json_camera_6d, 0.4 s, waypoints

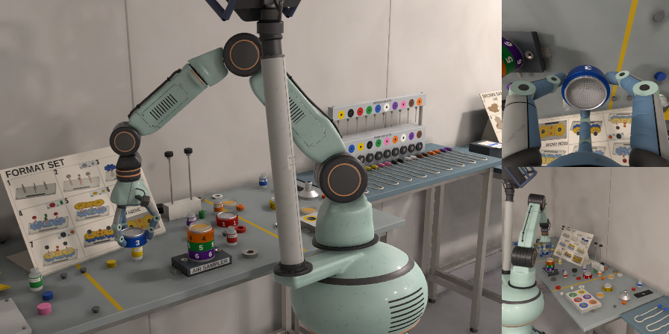R -299 173 1501, 1 96 27, -100 4 -8, 65, tips 0 -40 146, 36 20 146, -36 20 146. Base. Camera 1539, -2 -96 -27
{"arm": {"position": [-0.299, 0.173, 1.501], "rotation": [0.092, 0.265, -0.960, -0.996, 0.038, -0.085], "gripper": 0.065, "thumb": [0.000, -0.040, 0.146], "index": [0.036, 0.020, 0.146], "middle": [-0.036, 0.020, 0.146]}, "base": [0.000, 0.000, 0.000]}

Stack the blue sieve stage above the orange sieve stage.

{"arm": {"position": [-0.178, 0.122, 1.545], "rotation": [0.092, 0.265, -0.960, -0.996, 0.046, -0.082], "gripper": 0.050, "thumb": [0.000, -0.027, 0.143], "index": [0.018, 0.010, 0.141], "middle": [-0.017, 0.010, 0.140]}, "base": [0.000, 0.000, 0.000]}
